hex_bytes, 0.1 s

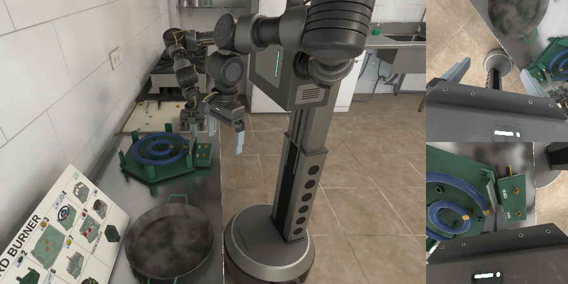R -100 660 1090, 0 100 0, 100 0 -9, 2. L 27 407 635, 0 100 0, -62 0 78, 110. Base. Camera 790, -1 54 84, 100 1 0

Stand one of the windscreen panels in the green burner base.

80180087F800800800FFF800800800800800800000800800800
